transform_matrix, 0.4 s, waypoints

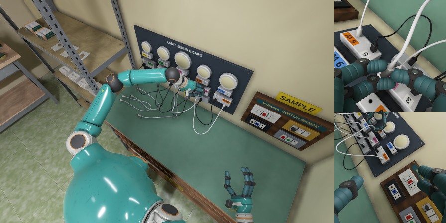R 381 -367 259, 80 60 7, 27 -46 85, 79, tips 0 -48 146, 12 47 147, -12 48 147. L 654 -13 265, 45 -43 -79, -35 73 -59, 0, tips 0 9 129, 12 -12 131, -12 1 128. Base. Camera 93 -286 1024, 40 39 -83, 61 -79 -7
right matrix: -0.539 0.265 0.799 0.381 0.660 -0.456 0.597 -0.367 0.522 0.850 0.070 0.259; gripper: 0.079; thumb: 0.000 -0.048 0.146; index: 0.012 0.047 0.147; middle: -0.012 0.048 0.147
left matrix: -0.825 -0.348 0.446 0.654 -0.538 0.727 -0.427 -0.013 -0.175 -0.592 -0.787 0.265; gripper: 0.000; thumb: 0.000 0.009 0.129; index: 0.012 -0.012 0.131; middle: -0.012 0.001 0.128
base: 0.000 0.000 0.000

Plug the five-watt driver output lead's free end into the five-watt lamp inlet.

right matrix: -0.541 0.263 0.799 0.380 0.661 -0.454 0.598 -0.367 0.520 0.851 0.072 0.258; gripper: 0.080; index: 0.012 0.048 0.147; middle: -0.012 0.047 0.146
left matrix: -0.825 -0.355 0.440 0.658 -0.539 0.727 -0.425 -0.012 -0.169 -0.588 -0.791 0.267; thumb: 0.000 0.001 0.123; index: 0.012 -0.001 0.125; middle: -0.012 0.003 0.126
base: -0.001 0.000 0.000
